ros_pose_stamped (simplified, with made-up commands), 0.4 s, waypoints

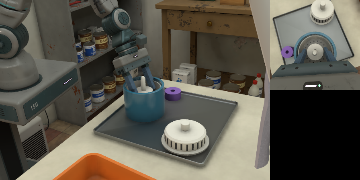R 525 40 85, 42 -18 -89, -39 -92 0, 62. Camera 855 -758 525, -37 81 -45, 92 38 -6
pose: {position: {x: 0.5250, y: 0.0401, z: 0.0847}, orientation: {x: 0.953, y: -0.191, z: 0.232, w: 0.046}}
gripper: {position: 0.0616}

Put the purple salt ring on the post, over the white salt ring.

pose: {position: {x: 0.5296, y: 0.0504, z: 0.1505}, orientation: {x: 0.952, y: -0.192, z: 0.233, w: 0.045}}
